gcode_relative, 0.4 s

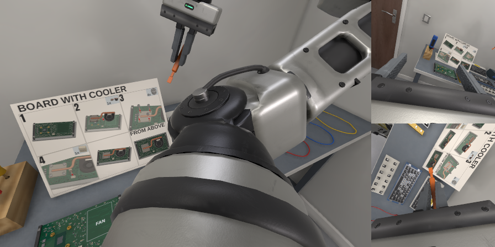R 157 -471 382, 29 3 -96, 95 -12 29, 11. L 292 264 268, 61 -79 -7, -77 -61 18, 110. Base. Head -78 40. Camera 58 -83 512, 16 -75 -64, -98 -21 0

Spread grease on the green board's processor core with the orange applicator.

T1 G91 G1 X0.7 Y0.2 Z0.1 A0.0 B0.2 C0.0 S0.0
T2 G91 G1 X-0.5 Y0.5 Z0.2
M100 (base) -29.0 2.6 -8.5
